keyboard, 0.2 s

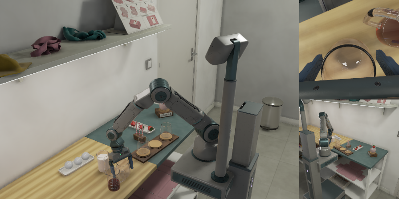R -165 980 1208, 17 97 -20, -76 0 -65, 104. Base. Camera 1015, -1 42 91, 100 2 0

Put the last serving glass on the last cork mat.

> x30
